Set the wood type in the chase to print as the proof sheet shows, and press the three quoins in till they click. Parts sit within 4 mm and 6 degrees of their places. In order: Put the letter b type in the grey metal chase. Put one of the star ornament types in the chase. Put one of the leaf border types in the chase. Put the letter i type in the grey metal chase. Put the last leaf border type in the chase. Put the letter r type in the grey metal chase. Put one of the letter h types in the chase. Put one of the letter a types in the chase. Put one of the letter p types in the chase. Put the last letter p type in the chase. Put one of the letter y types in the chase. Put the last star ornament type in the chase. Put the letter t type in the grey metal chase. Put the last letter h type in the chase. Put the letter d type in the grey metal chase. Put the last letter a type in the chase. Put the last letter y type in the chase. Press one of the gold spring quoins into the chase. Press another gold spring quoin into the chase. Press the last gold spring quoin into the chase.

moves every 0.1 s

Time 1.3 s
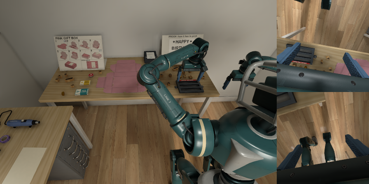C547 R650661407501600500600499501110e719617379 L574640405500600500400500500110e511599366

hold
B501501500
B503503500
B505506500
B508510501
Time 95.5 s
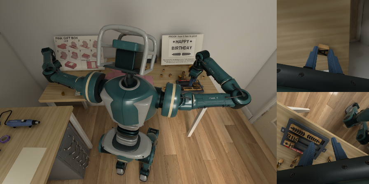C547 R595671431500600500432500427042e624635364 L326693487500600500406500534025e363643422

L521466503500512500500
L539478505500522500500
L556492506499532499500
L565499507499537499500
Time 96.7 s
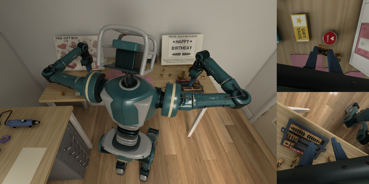C547 R595671431500600500432500427042e624635364 L400685486499600500525500597025e362642421

Re499500500 L565499484499538499500e507499519
L564500483499537499500
L561499484500536498500
L551500487500530499500
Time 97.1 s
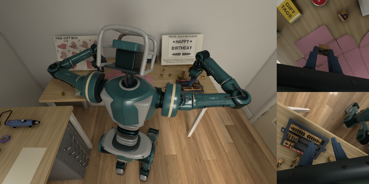C547 R595671431500600500432500427042e624635364 L425684478499600500571500571025e367642430

L537500491499521499500
L520500495499511499500
hold
hold
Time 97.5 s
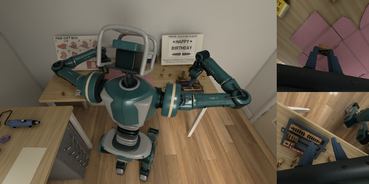C547 R594671431500600500432500427042e624635364 L432684476500600500580500560025e370643436

L500500500500500500500
hold
B500498500
B501494500
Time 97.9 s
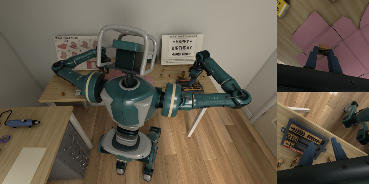C547 R595671431500600500432500427042e624635364 L433684476500600500580500560025e370643436

B503489500
B504484500
B505480500
L500500500 B506476500
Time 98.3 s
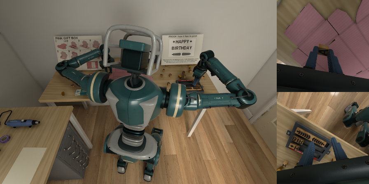C547 R602671431500600500432500427042e630635364 L440684476500600500580500560025e377643436

B507473500
B508470501
B509467501
B509465500
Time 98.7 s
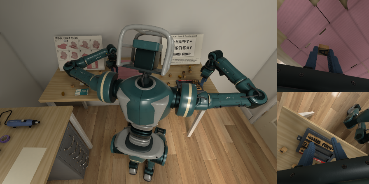C547 R616671432500600500432500427042e643635365 L453684476500600500580500560025e389643436

B509463500
B510462500
B510461500
B510461500
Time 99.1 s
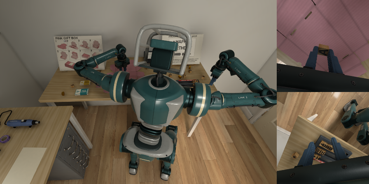C547 R632671432500600500432500427042e660635365 L470684477500600500580500560025e406643437

B510461500
B510463500
B509465500
B508467500
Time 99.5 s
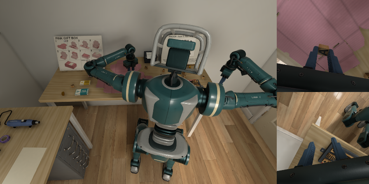C547 R648671432500600500432500427042e676635366 L486684477500600500580500560025e422643437

B508469500
B507472500
B506476500
B505480500
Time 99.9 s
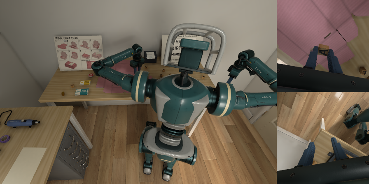C547 R660671433500600500432500427042e688635366 L498684477500600500580500560025e435643437

B504485500
B503489500
B502493500
hold
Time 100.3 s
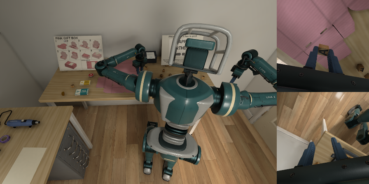C547 R665671433500600500432500427042e694635366 L502684478500600500580500560025e440643438

hold
hold
hold
hold
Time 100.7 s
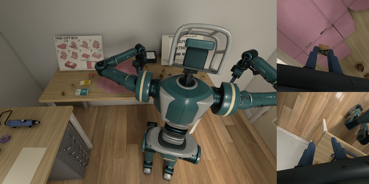C547 R664671433500600500432500427042e694635366 L502684478500600500580500560025e440643438

L514500499500508500500
L530500498500517500500
L548501497500527500500
L559501496500534500500
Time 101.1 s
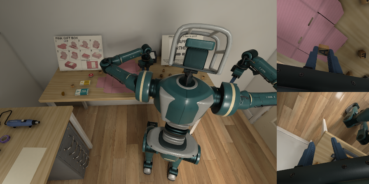C547 R664671433500600500432500427042e694635366 L517685476499600500594501534025e446644446

L565501495500538499500
L567501495500539499500e552500542
L567501495500539499500e557498538
L567500495500539499500
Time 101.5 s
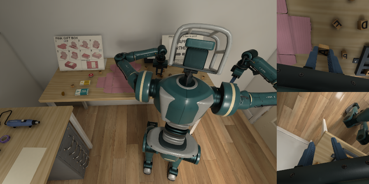C547 R664671433500600500432500427042e694635366 L545685473499600500598501478025e468644463

L567501495500539499500
L567500496500539499500
L567500496500539499500
L567500495500539499500
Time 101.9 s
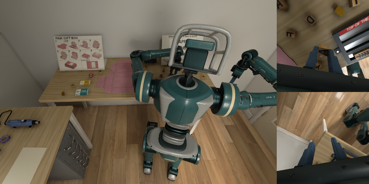C547 R665671433500600500432500427042e694636366 L573685470499600499570500428025e496644472

L567501495501538499500
L567502496501538499500
L565502496500537499500
L559504497500534499500
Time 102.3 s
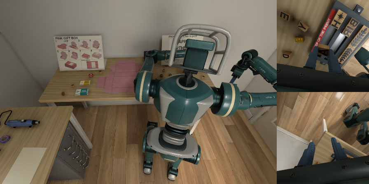C547 R665671433500600500432500427042e694636366 L601686467499600499522500402025e524643470

L541512498500524499500
L522519500501513499500
L508515501500505499500
L502506501
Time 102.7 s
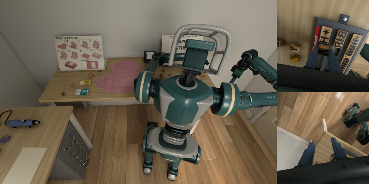C547 R664671433500600500432500427042e694636366 L609691466500600500504500400025e535644467

hold
L499500501
hold
hold
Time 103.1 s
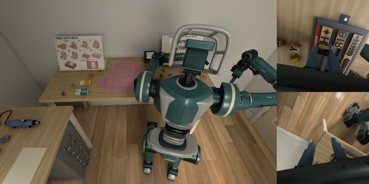C547 R664671433500600500432500427042e694636366 L609692466500600500504500400025e534645467

L499503501
L498506501
L499510501
L500511500
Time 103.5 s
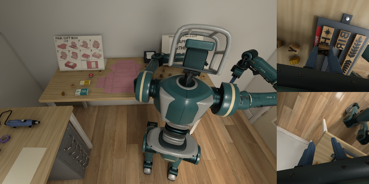C547 R664671433500600500432500427042e694636366 L609694467500600500504500400025e534646467

L500511500
L501510500
L502508500
L503505500
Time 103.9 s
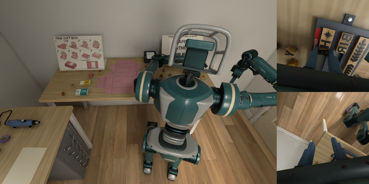C547 R665671433500600500432500427042e694636366 L609698467500600500504500400025e534648467

hold
hold
hold
L500500500501500500510
L500500500501500500507
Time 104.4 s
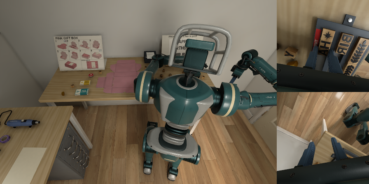C547 R664671433500600500432500427042e694636366 L610699467500600500504500400030e535648466

hold
hold
L500496500
L500490500499500500500
L494485499499499500500
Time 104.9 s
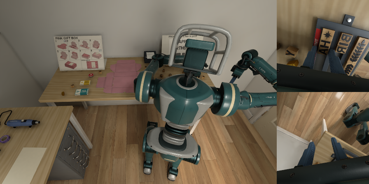C547 R665671433500600500432500427042e694636366 L610697467500600500504500400032e535647466

L484481498500498500500
L469484497500497500510
L453491495500495500500
L443498493500494500500
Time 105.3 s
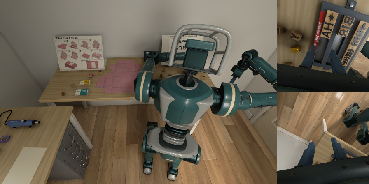C547 R665671433500600500432500427042e694636366 L597691466500600500509500400041e523645470

L439500492499494500500
L440501492499494500500
L441501492499494501500
L450504493500494501500
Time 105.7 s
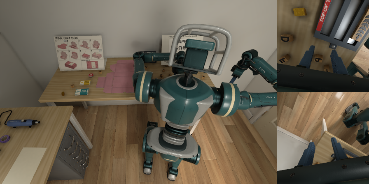C547 R664671433500600500432500427042e694636366 L572691463501600500517500402042e498646472

L463509495500496501500
L479510497
L491505498499499501500
hold
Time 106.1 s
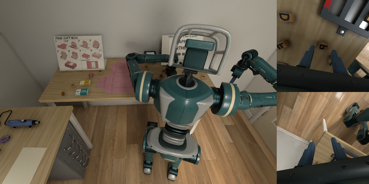C547 R664671433500600500432500427042e694636366 L562693462500600500521500402042e487648470

L500500500
L501501501500500500500
hold
L500500500
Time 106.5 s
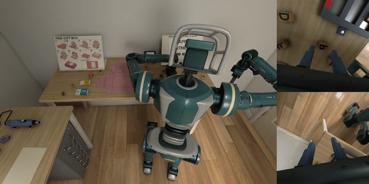C547 R665671433500600500432500427042e694636366 L562694462500600500522500402042e488648470

L500503500500501500497
L500509500500502500500
L500514499500502500500
L500515500500501500496
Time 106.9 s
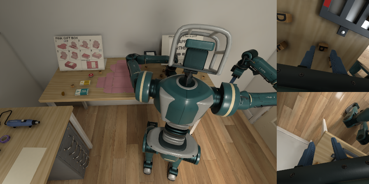C547 R664671433500600500432500427042e694636366 L562697462500600500520500402039e487650470

L499512500
hold
L500501500
hold
hold
